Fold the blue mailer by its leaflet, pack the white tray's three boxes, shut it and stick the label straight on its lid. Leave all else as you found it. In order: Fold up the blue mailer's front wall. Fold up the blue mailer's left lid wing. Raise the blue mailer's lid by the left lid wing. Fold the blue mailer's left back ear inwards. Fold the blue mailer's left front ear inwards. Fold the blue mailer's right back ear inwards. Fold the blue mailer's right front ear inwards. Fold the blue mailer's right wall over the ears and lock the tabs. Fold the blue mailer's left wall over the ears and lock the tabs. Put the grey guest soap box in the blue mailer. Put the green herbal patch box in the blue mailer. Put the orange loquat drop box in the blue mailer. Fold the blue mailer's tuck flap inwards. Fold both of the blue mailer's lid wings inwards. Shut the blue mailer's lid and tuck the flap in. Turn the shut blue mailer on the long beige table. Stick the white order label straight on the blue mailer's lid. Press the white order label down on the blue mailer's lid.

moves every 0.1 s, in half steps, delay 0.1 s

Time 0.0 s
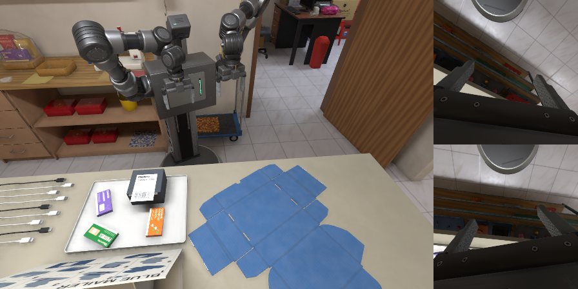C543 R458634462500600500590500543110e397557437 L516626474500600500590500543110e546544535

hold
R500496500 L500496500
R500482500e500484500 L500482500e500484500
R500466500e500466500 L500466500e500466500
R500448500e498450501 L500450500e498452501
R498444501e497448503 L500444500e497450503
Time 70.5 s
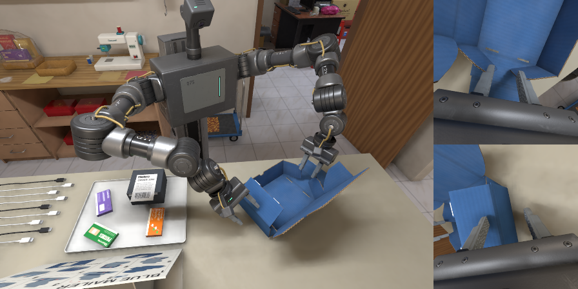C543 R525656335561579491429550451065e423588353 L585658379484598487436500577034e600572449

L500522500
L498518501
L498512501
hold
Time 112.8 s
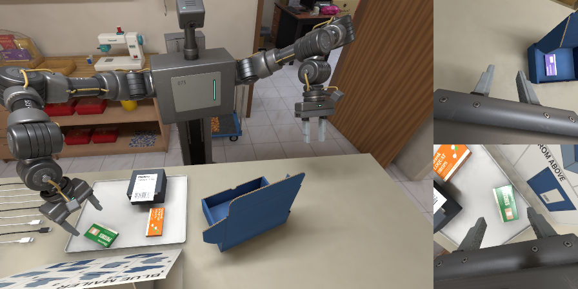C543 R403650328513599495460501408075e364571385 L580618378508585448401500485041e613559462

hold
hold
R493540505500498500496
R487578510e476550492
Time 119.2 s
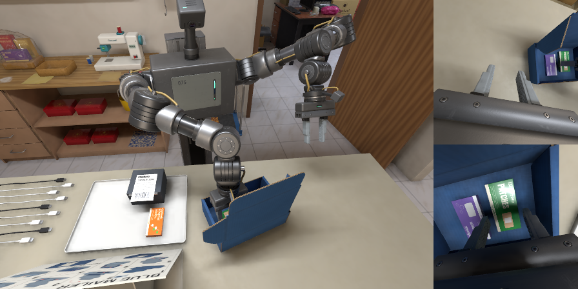C543 R510665340506599487408500460061e452582376 L580618378508585448401500485041e613558462

R444426499501510502500e449430507
R413456498501514502500e415442493
R392480500502516499500e394460482
R387496502502516499500
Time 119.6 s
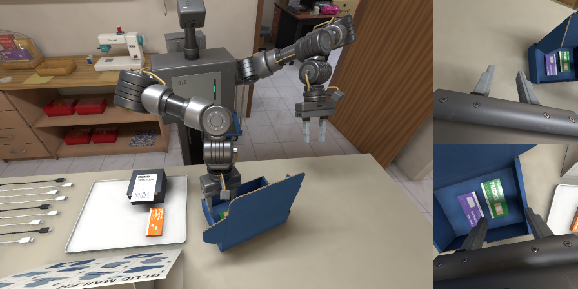C543 R501649340505599487406500465075e444569377 L580618378507585448401500485041e613558462

R386502500502516499500
R388504499500516500500
R389502501500516500500
R387502502501518502500e399494501
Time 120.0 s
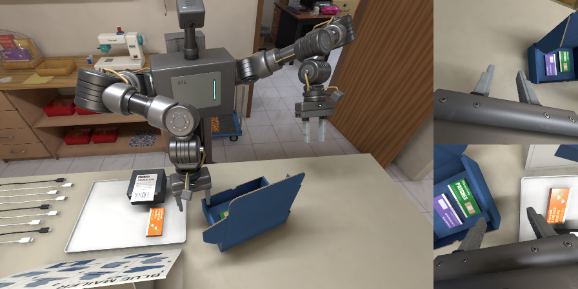C543 R480649339504599487403501475075e422567373 L580618378508585448401500485041e613559462

R386502500501518502500e407482511
R388502499501516502500e410482516
R387502502500516500500e406490518
R410504501502514499500e424500515
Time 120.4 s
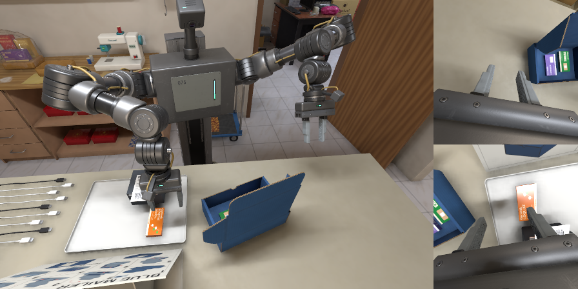C543 R458650339502599486401500486075e403565374 L580618378508585448401500485041e613558462

R449502501
hold
hold
hold
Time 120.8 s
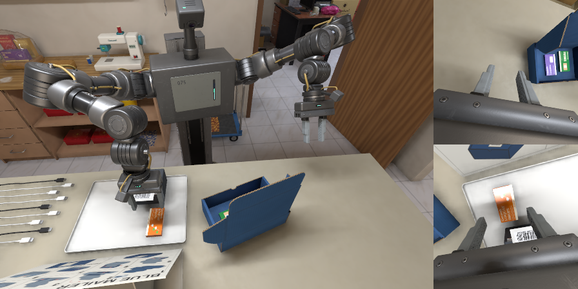C543 R446650339502599487400501492075e392565376 L580618378508585448401500485041e613559462

R501538497
R500578494
R500604494
R502598495
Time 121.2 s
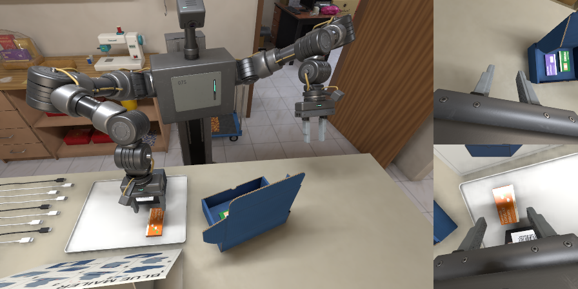C543 R446657339501599487400500492075e393569374 L580618379508585448401500485041e613559462

R502578499498502501500
R503556501
R500530500
hold
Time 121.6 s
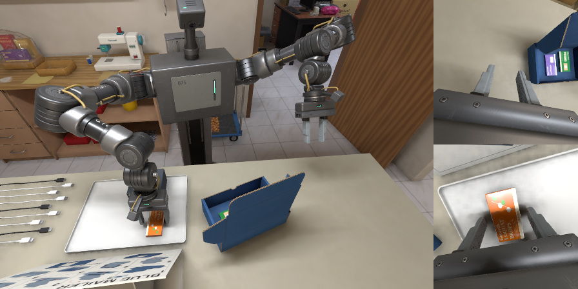C543 R447673338501599487400500493075e395579370 L580618378508585448401500485041e613559462

hold
R501500502500500500496
hold
hold
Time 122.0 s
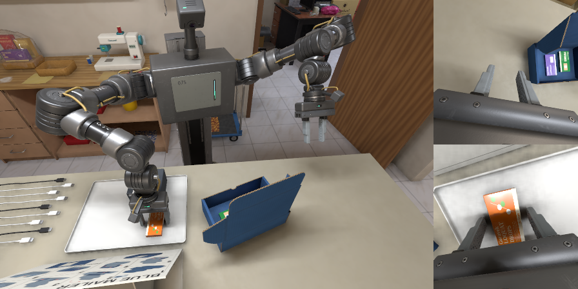C543 R446674338501599486400500493075e395580369 L580618378508585448401500485041e613559462

R500500500500500500496
hold
R500500500500500500496
hold
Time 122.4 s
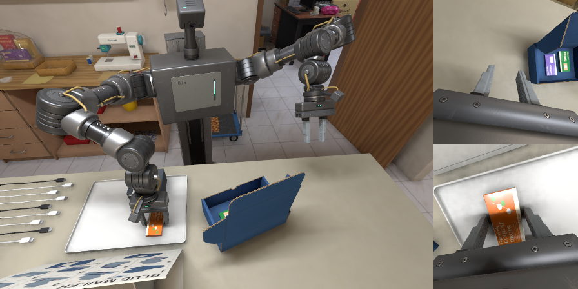C543 R447674338501599486400500493067e395580369 L580618378508585448401500485041e613559462

R500500500500500500496
hold
R500500500500500500496
hold
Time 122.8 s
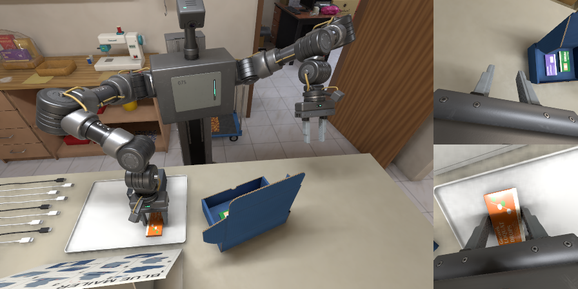C543 R447674338501599486400500493059e395580369 L580618378508585448401500485041e613559462

R500498500500500500496
hold
R500498500500500500496
hold
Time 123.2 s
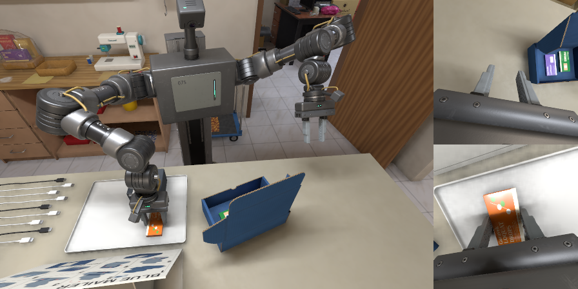C543 R447674338501599486400500493051e395580369 L580618378508585448401500485041e613559462

hold
R499494498
R502458484
R507416469e513448516
R518386465e521432522
R530384477500498500500e535432523
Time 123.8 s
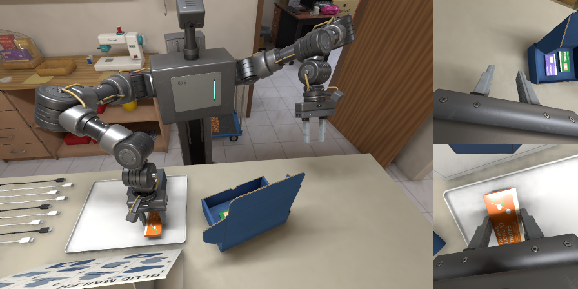C543 R447667335501599486400500493051e396576371 L580618378508585448401500485041e613559462

R555402493500494500500
R581426504500490500500
R604460513500486500500
R618484516500484500500
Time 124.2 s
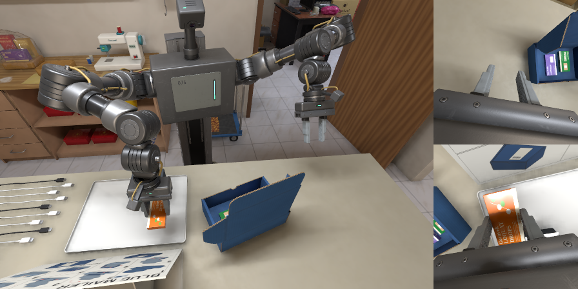C543 R456648333502599486401500490051e405565374 L580618378508585448401500485041e612559462

R623498518500482500500
R624502520500480500500
R622502521500480500500
R622502521499480498500e609506519
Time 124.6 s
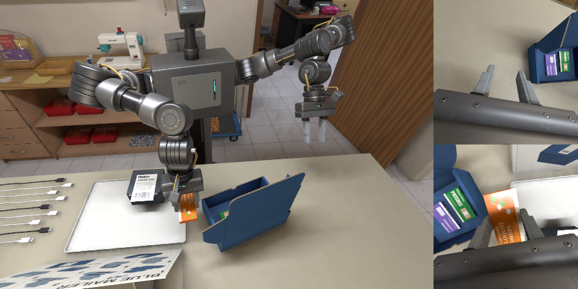C543 R479646336503599487402500478051e424564375 L580618378508585448401500485041e612559462

R622502521499480498500
R622502521499482498500
R622502521500484500500
R615502519498488501500
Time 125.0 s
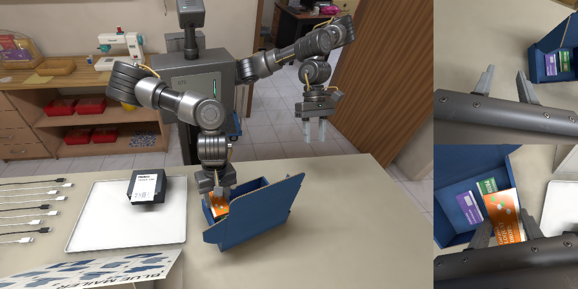C543 R503646341505599488406500466051e446566380 L580618378508585448401500485041e613559462

R578502512497492499500
R533500506
hold
hold
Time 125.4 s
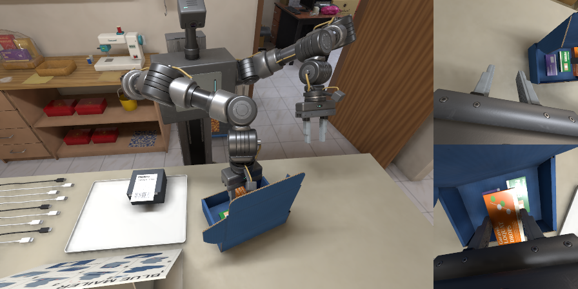C543 R519647344505599487408500460051e462571387 L581618378507585448401500485041e613559462

hold
hold
hold
R500500500
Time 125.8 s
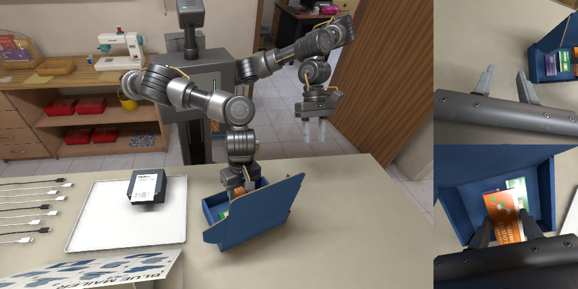C543 R519647343506599487408501460051e461570386 L580618378508585448401500485041e613559462

hold
hold
hold
hold
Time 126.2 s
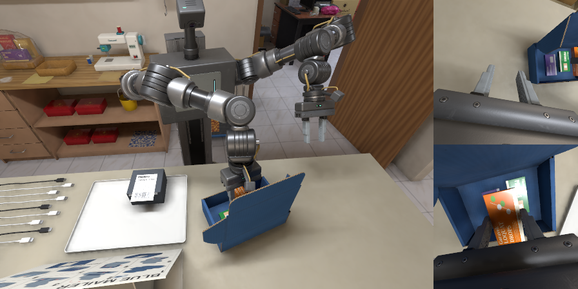C543 R519647343506599487408500460051e461570386 L580618378508585448401500485041e613559462

R500542500501500502500
R500584500
R503610501
R502596499
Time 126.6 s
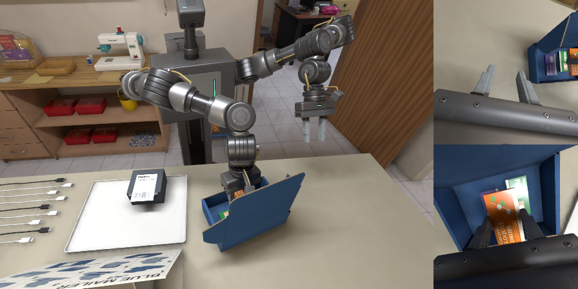C543 R519654344505599488408500460051e462575385 L580618378508585448401500485041e613559462

R500574500
R501552502499500498510
R501528502
hold
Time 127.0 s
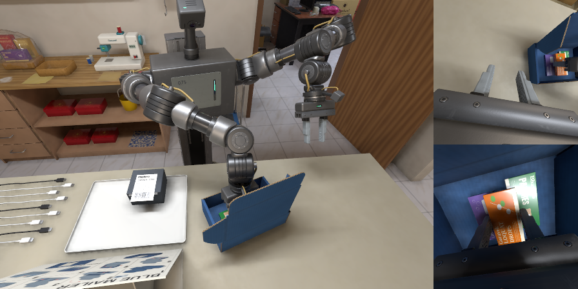C543 R519670343505599488408500460051e462584381 L580618378508585448401500485041e613559462

hold
R498492501
R496456506
R494418511
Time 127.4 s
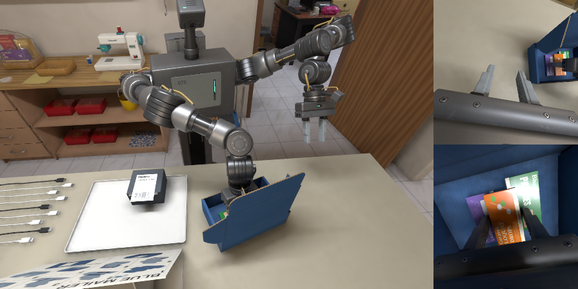C543 R519671344506599488408500460061e462585381 L580618378508585448401500485041e613559462

R493390516
R490386517502500499496
R483390511505498490500
R472396500508494476496e405434484
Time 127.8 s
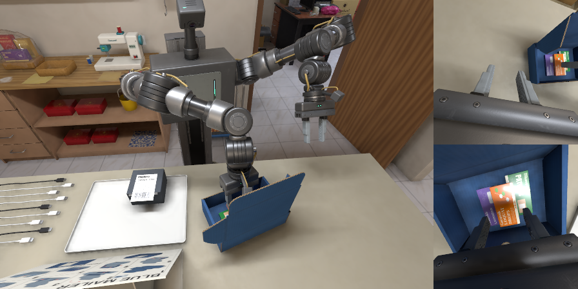C543 R518653346506599487408501460058e459573383 L580618378508585448401500485041e613559462

R454408486511492461500
R437418477513490452496 L489498494
R428428470515488447500 L464498473500502500500
R425432467515486447496 L433500449e450474440
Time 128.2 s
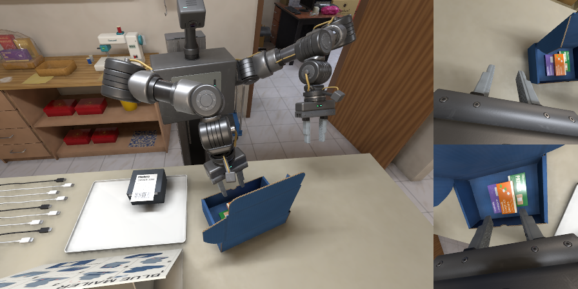C543 R511635345527596494413522457050e435563378 L580618378507585448401500485041e612558462

R421436464517488446500 L413500433500504500500
R419436463517488444496 L408500431
R420434465515488445500 L408498431499504498500
R420432467515488445500 L415500437
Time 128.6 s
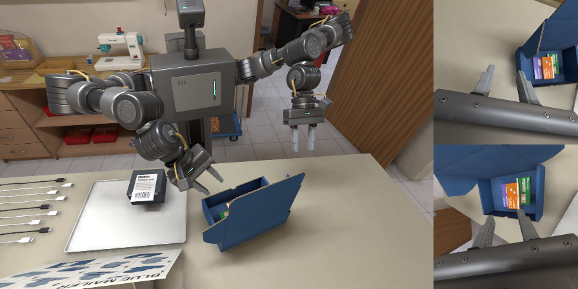C543 R496622338559580507430555454042e403570372 L566618367506585448401500487041e602554448

R420430467515488447500 L443500458
R423436468514488449500 L476500482
R448456477508492467500
R480480493505496485500
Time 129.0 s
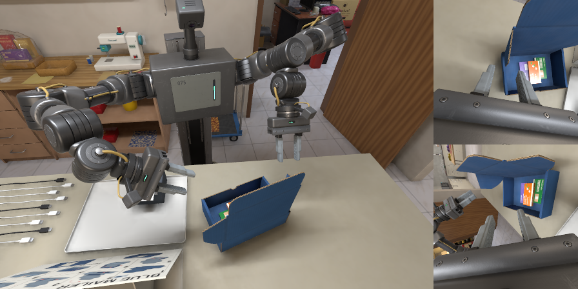C543 R480609331582554519458580456042e383580372 L554618358507585448401501488041e591552438

hold
hold
hold
hold
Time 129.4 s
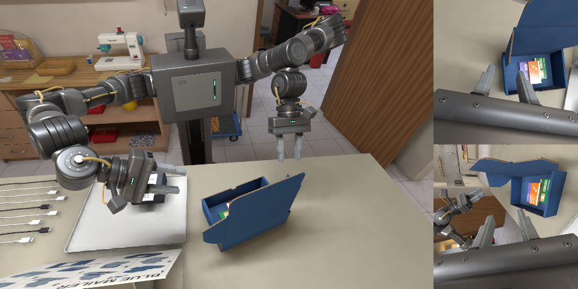C543 R478606331585548522464583457042e381582373 L554618358506585447401500488041e592553438

R500500500
R500500500 L501498502
L501498502
hold
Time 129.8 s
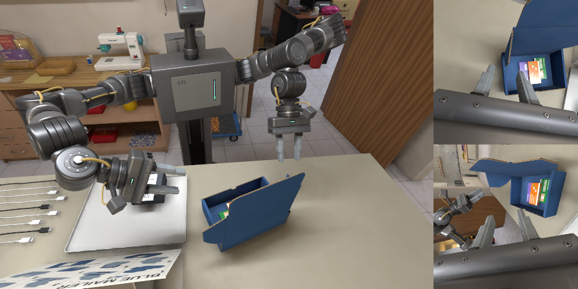C543 R478606330585548522464583458042e381582373 L554618358506585447401500488041e592553438

hold
R507504495534510504500 L500508494501498502494
R515508490570520509500 L499518487501496502500
R521514483594526510500 L501526480503494501500
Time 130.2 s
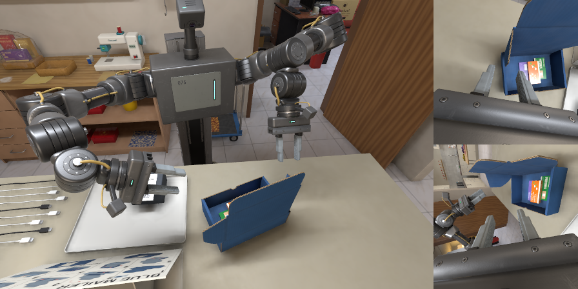C543 R478607330585546524461587470042e382583372 L554618358506585447401500488041e592553438

R522514480597526511500 L501528480502494499500
R521512481595526512500 L501526480502494499495
R521508483592524511500 L498524484500494500500
R521508483594524510500 L500526483500494500500e486508482
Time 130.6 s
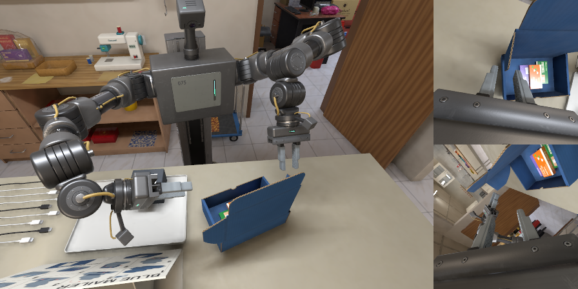C543 R482609326587534535454582534042e394589367 L554624354509586449401500484030e590555434

R522510480594524510500 L500526483500494500500
R522510479595526512500 L501526480500494500500
R520510479589524512500 L498524484501494502494
R515506488559516507500 L500516489
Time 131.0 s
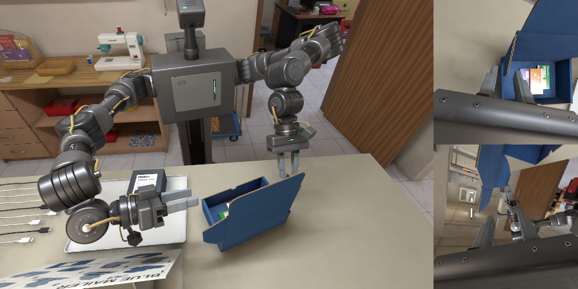C543 R486611322591518537459541582042e405595365 L554629350510586450402500480024e587557430

R507502495525506503500 L500504496500498500494
hold
L499498503500500500494
hold
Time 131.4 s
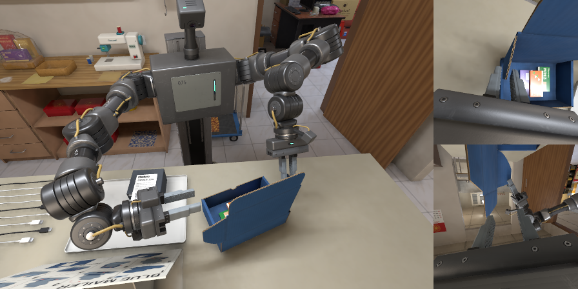C543 R488611321593513535463523590042e409598364 L554630349511586450402500478012e586558428

L500500500500500500496
hold
L500500500500500500497
hold
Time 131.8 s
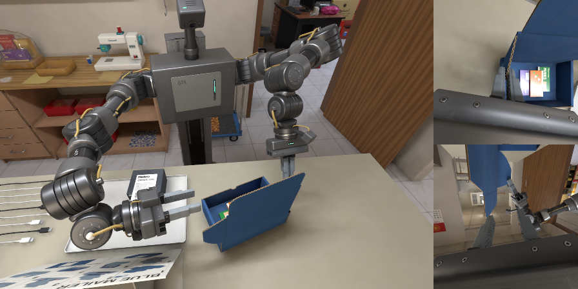C543 R488611321593513535462524590042e409598364 L554630349511586450402500478003e586558428

L501500504497502499500
L501508513486512493500
L501514525475522486500
L501520534467530483504
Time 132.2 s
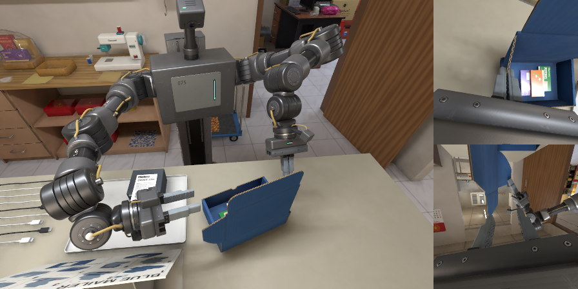C543 R488611321593513535462524590042e409598364 L554631350511583445402501483002e588559429

R508500503 L501520536467530483500
R535504512e503518497 L501514523479520489500
R567510523e509536496 L500506511
R585512531e523544497
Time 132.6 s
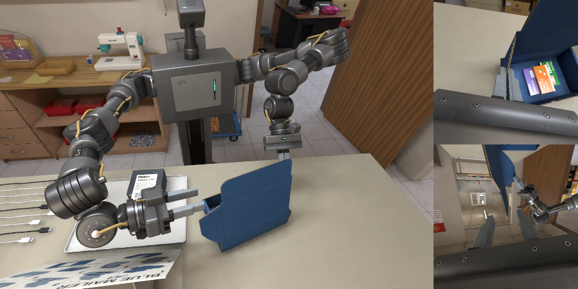C543 R492612323593514535462524589042e410599364 L554634356508570429400509498002e597562434

R583512532500500500494 L498500501500500500500
R556508521
R525504509500500500494
R502498499500502500494
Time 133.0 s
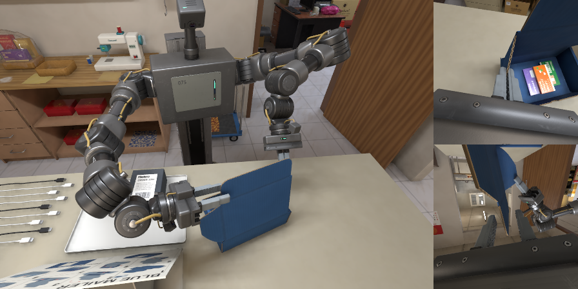C543 R505614328592514536462524589033e415606364 L554634356508571430400509498002e597562435

R498498501500502500494
R498500501500500500494
R498500501500500500494
R500500500500500500494
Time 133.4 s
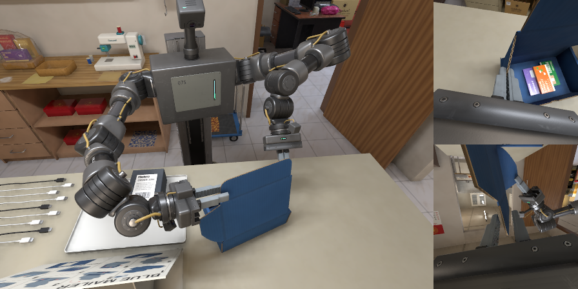C543 R505614328593514535462524590021e414607364 L554634356508571430400509497002e597562435

R500500500500500500494
R500500500500500500494
R500498500500500500495
R500498500500500500496
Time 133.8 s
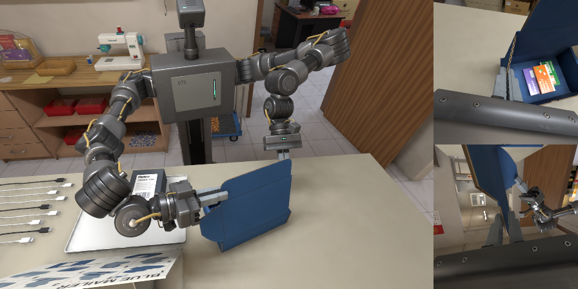C543 R505614328593514535463524590010e414607364 L554634356508571430400509498002e597562435

hold
R501500502499500498497
hold
hold
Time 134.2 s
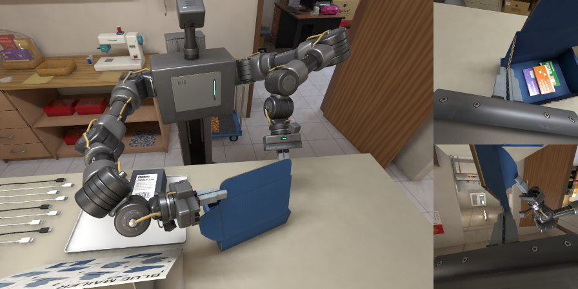C543 R505614328593514535463524590002e414607364 L554634356508571430400509498002e597562435

R501502502497500499500
R498504505479498491500
R495506510457498483504
R493510516433500473500
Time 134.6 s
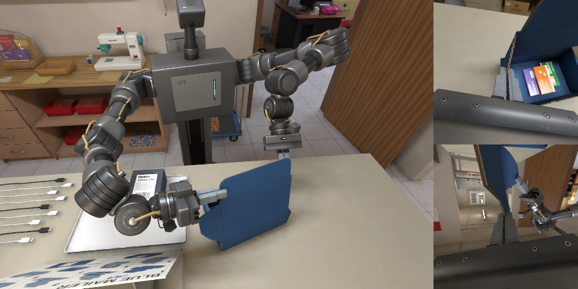C543 R505614328593513534464533587002e413608364 L554634356508570429400509498002e597562435

R492514518418500466500 L499500498
R492518518408500463500
R493520516405498462500
R496524512405498462500
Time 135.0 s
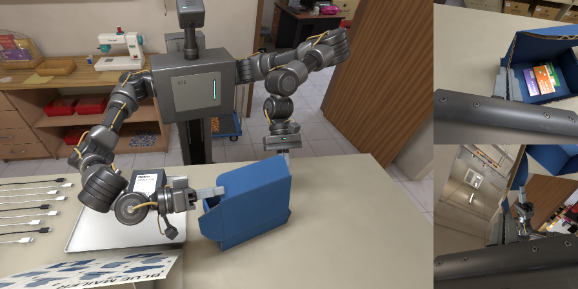C543 R504616331596509527477579557002e402621365 L554634356508570429400509498002e597563435

R497526510407498461500
R498526505405498462500
R499528503405498462500
R501528497406498464500
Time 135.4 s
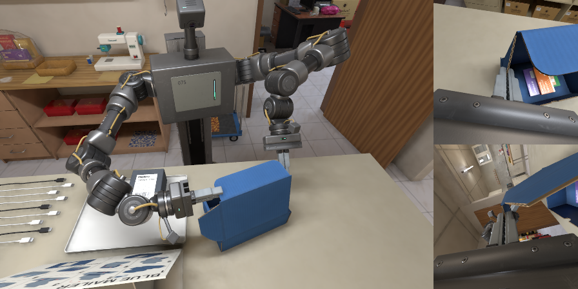C543 R503620332597499525501600500002e395629367 L554634356508570429400509498002e597563435

R502526495406500464500
R503524492414500467500
R503520492424500472500
R504516494448500482500
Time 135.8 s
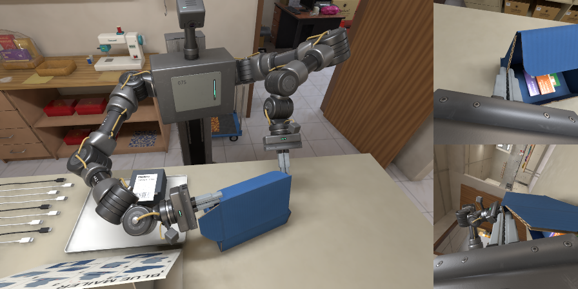C543 R504624331596491528524580445002e395631368 L554634356508570429400509498002e597563435

R503510497470500490500
hold
hold
hold
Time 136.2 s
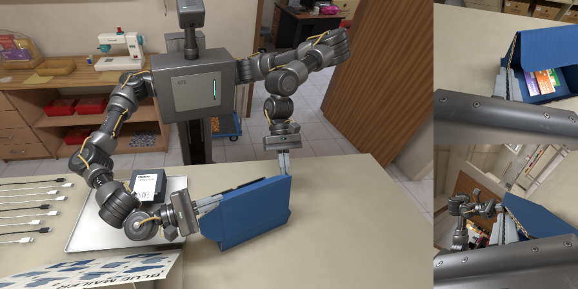C543 R504625330595489529529567432002e397630368 L554634356508570429400509498002e597563435

R501504502503500503500
R498500505523500510500
R497494510549500521500
R495488510572498530500
R495484510585498535500
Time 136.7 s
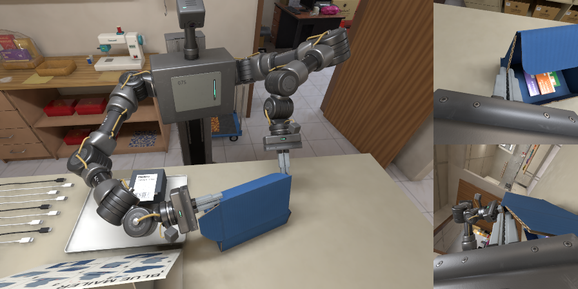C543 R504624331596492527522582447002e395630368 L554634356508570429400509498002e597563435

R497482508592498537500
R498482505587498536528
R500488504559498524500
hold
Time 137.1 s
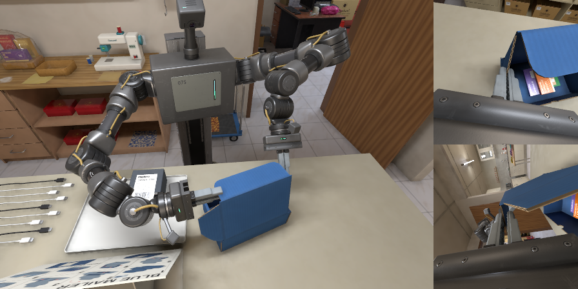C543 R503621333597500525499600501015e394629368 L554634356508571430400509498002e597562435

R498496501505500502500
R496498500496498501510
R475500497480490504500
R454502492457482506500
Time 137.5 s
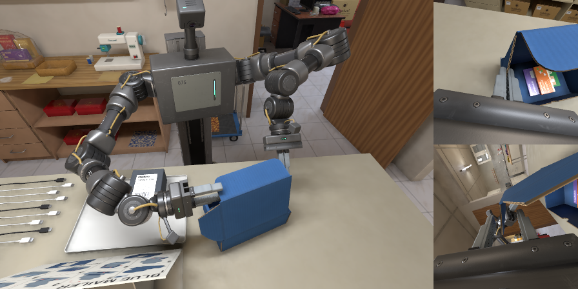C543 R503620333596502526497600505040e395628367 L554634356508571430400509498002e597562435

R445504492437472510500
R453506495423466513500
R459506495415462514500
R460506492412460516500
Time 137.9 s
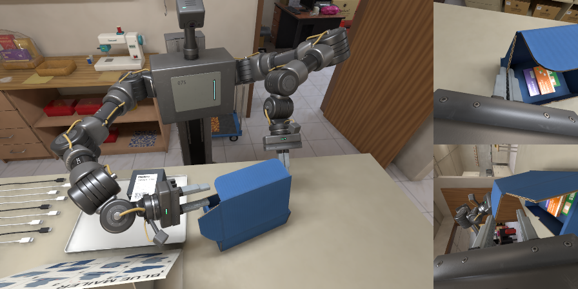C543 R493621331590521539494593463040e395610365 L554634356508571430400509498002e597562435

R460506486412460516500
R462504481413462515500
R466502475413462515500
R473498470414462517500
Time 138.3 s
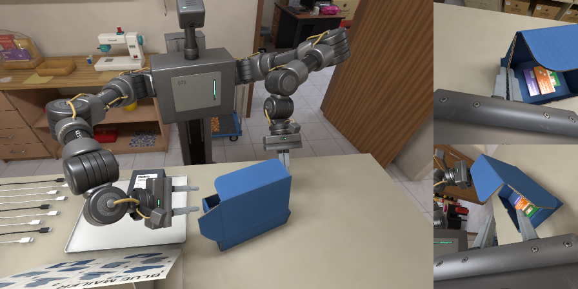C543 R486622328576552538503556417040e401586367 L554634356508571430400509498002e597562435

R482492464414462517500
R489490461414462517500
R492488458413462515500
R493486460420464515500
